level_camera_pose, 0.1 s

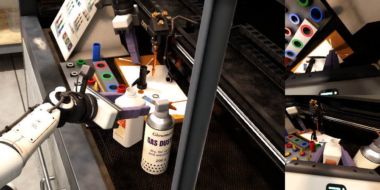R 34 621 855, 66 37 65, 70 0 -71, 60. L 35 680 1194, 28 96 -7, 26 0 97, 1. Base. Camera 726, 5 57 82, 100 -8 0
R508655464566537565570500429060 L509670548528596493526500597001 B500500500

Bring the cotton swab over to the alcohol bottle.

R508655464566537565570500429048 L509669548528596493522501598000
